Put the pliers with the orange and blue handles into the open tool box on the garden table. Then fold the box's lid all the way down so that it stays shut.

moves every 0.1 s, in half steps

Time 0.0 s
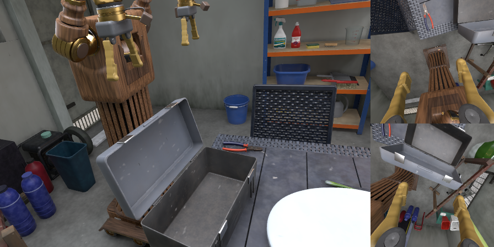C528 R454540409500600500462501408100e418457475 L498542505500600501462501408100e461461570

R497500503 L497500503
R496502501 L498502501
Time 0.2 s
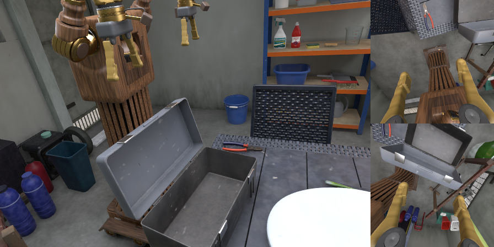C528 R454540410500600500462501408100e418457475 L498542505500600501462501408100e461461570

R496514501e529536479 L496512501e528540481
R496530501e527552479 L496530501e528556481
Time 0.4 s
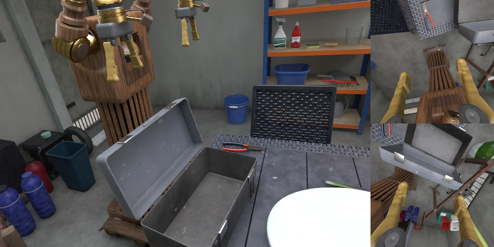C528 R454541409500600500462500408100e418457475 L499543505500600500462500408100e461461570

R498546501e527566479 L495546503e528572481
R498560501e530574477 L497560503e529578479
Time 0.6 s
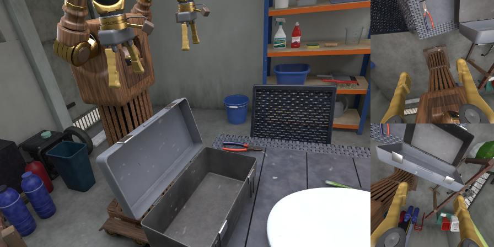C528 R454546409500600500462500408100e418461475 L498548505500600501462501408100e461465570

R498560501e529576479 L498560501e529580479
R495558503e529576479 L498558501e528580481
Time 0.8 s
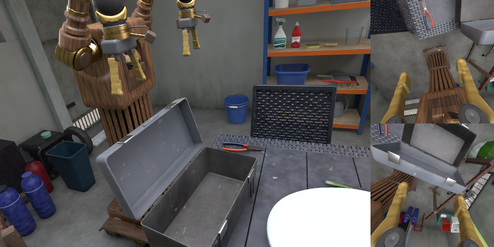C528 R454551409500600500462500408100e419465474 L499553505500600501462500408100e462469569

R495552503e527574481 L496554501e528578483
R495550503e527574481 L495550503e528578483
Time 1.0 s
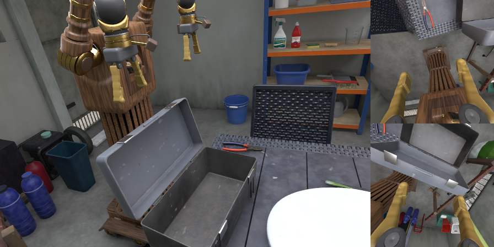C528 R454556410500600500462500408100e419470474 L498558505500600501462500408100e462474569

R496550501e527574481 L495552503e526578483
R498552501e527574481 L497550503e526578483
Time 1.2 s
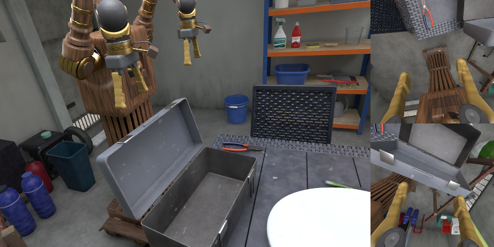C528 R454560410500600500462500408100e419474474 L498562505500600501462500408100e462478569

R498554501e528574481 L498554501e526578483
R498552501e528574481 L498552501e528578483
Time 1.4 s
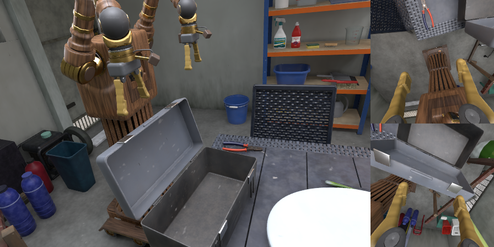C528 R454565410500600500462500408100e419479474 L498567505500600500462500408100e462483569

R496544501e525572485 L496544501e525576485
R496530501e523564486 L496530501e525566486
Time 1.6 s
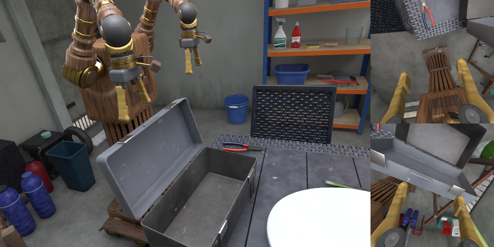C528 R454568409500600501462500408100e419484474 L499570505500600501462501408100e462488569

hold
hold
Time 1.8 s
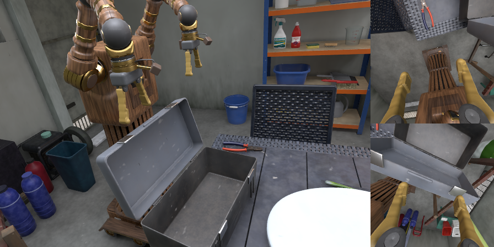C528 R454570409500600500462500408100e419487475 L498572504500600501462501408100e461491570

L497500503
hold
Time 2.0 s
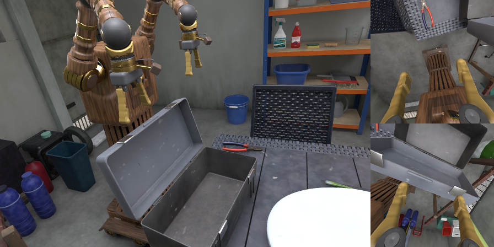C528 R454570409500600500462500408100e418487475 L498572505500600500462500408100e461491570

hold
R502470507500500500496 L502494534
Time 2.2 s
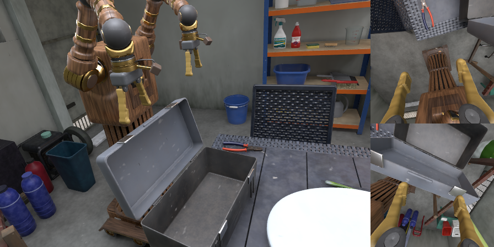C528 R454570409500600501462500408100e419487475 L498572505500600501462501408100e461491570

R512442516500500500489 L509486567
R538434542499500498500 L518478601
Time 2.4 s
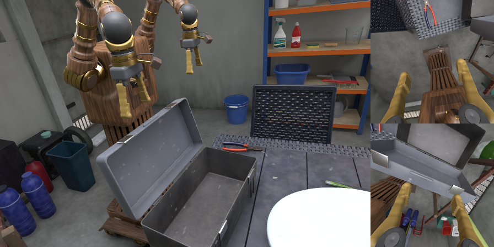C528 R455564410500600501462501408089e418486476 L500571511500600500462500408100e461489573

R563448571497500497494 L519476618
R582482589497500495500 L518478609
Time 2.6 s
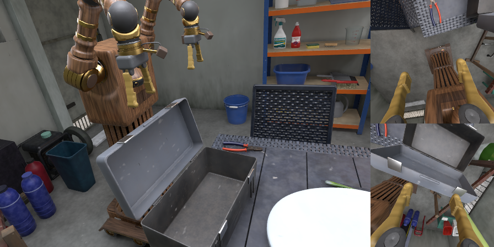C528 R459561415501600500462500408083e418486480 L501569518500600500462500407100e461486581

R591510594498500493494e562532545 L513482589
R595530597498502493500e565536540 L506488556
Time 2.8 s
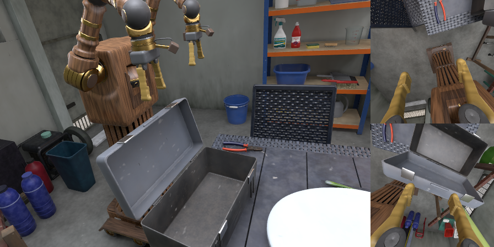C528 R469562424503600499462500408077e421486486 L503568528500600500462500408100e460484588

R595540597498502493493e553532524
R595542597498500493500e541524504
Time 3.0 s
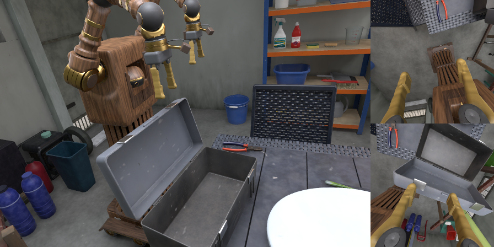C528 R477565432504600498461499408070e424488491 L503567530500600500462500408100e460484590

R595542597498500491494e533522487
R595540597498500491500e536524477
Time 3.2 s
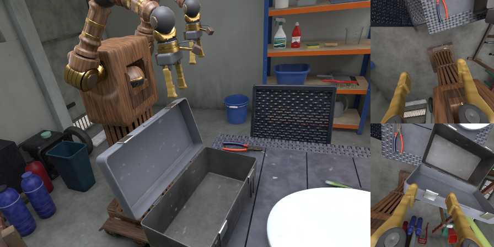C528 R485569440506600497461499408064e424488492 L503567530500600500462500408100e460484590

R594540599498502491494e541530473
R594540599497502491500e551536469
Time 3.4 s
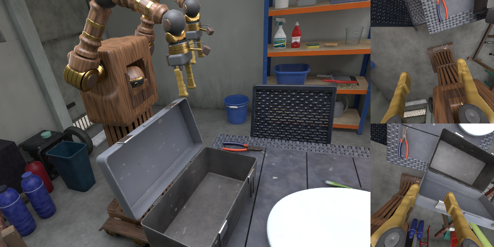C528 R494572448508600496461499408058e425489492 L503567530500600500462500408100e460484590

R596540599497500491494e559542469
R597540597499500489500e567550472
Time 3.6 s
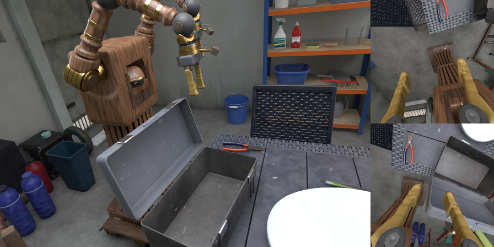C528 R502576456510599495461499408052e427490491 L503567530500600500462500408100e460484590

R595540597499500489493e575560478
R593542596498500491500e580570482
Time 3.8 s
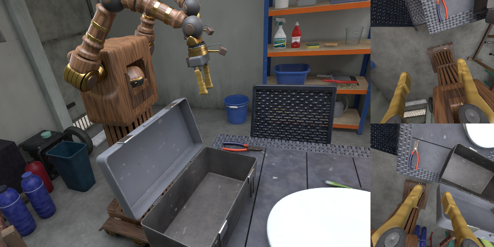C528 R510579464512599494461500408045e431493490 L503567530500600500462500408100e460484590

R593546596498500491494e585580481
R589556593497502491500e589590480
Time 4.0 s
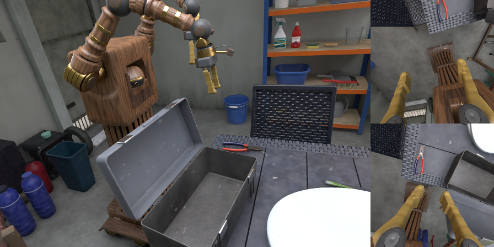C528 R516582470513599494461499408039e436497490 L503567530500600500462500408100e460484590

R585568587497502491495e592600479
R577582579498502491500e592612479
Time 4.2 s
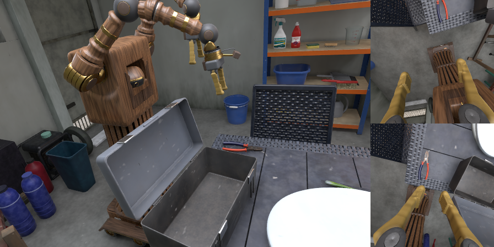C528 R525589480516598492460499408034e441502490 L503567530500600500462500408100e460484590

R568594572498500493500e589624480
R555610560e583634479
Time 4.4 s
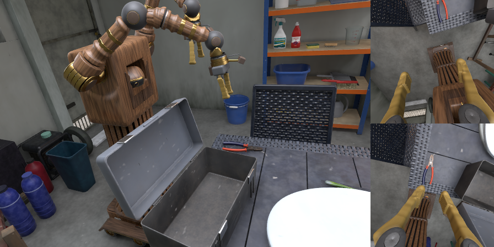C528 R531597486517598492460499408034e447509489 L503567530500600500462500408100e460484590

R544620548499500496500e577640481
R530630534e570642483
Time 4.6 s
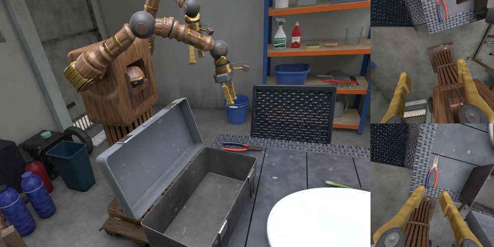C528 R534605489518598492460499408034e452517488 L503567530500600500462500408100e460484590

R519636522e559642490
R507640512
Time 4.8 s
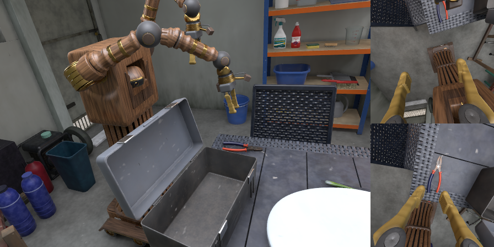C528 R537619492518598492459500409034e456526488 L503567530500600500462500408100e460484590

R500642506
R495640503e533648489
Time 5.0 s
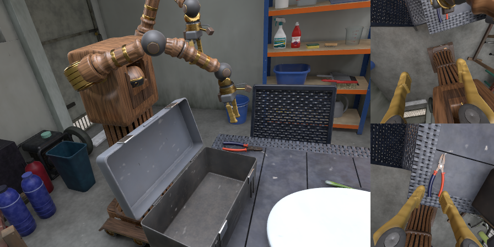C528 R538631492518598492459500409034e459534488 L503567530500600500462500408100e460484590

R494634500
R490614497
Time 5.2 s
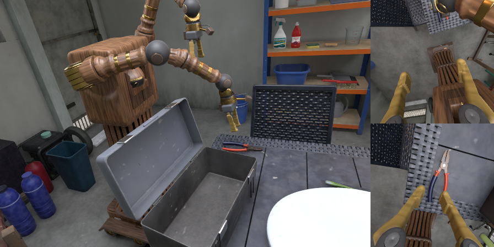C528 R538642492518598492459500409034e461543488 L503567530500600500462500408100e460484590

R490588499
R489552501
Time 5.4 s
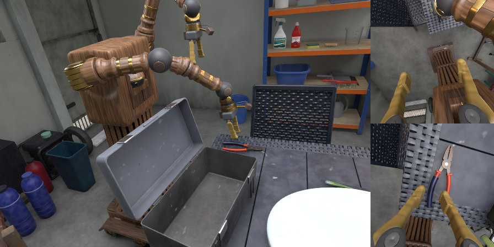C528 R538649492518598492460500409034e462550488 L503567530500600500462500408100e460484590

hold
hold
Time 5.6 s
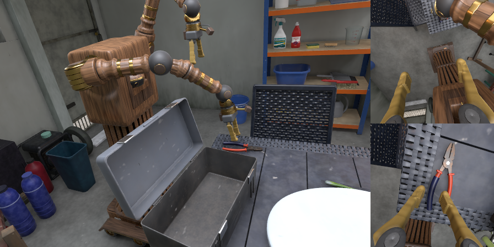C528 R538651492518598492460500409034e463553488 L503567530500600500462500408100e460484590

hold
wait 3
R491494502 L495496503
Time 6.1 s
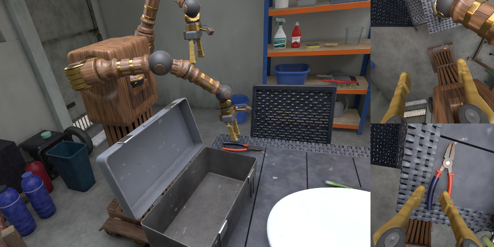C528 R538652492519598492460500409034e463553488 L503567530500600500462500408100e460484590

hold
hold
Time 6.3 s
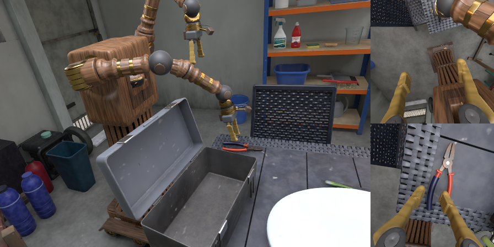C528 R537651492519598492460500409034e463552488 L503567530500600500462500408100e460484590

R493494504 L495498503
hold
hold
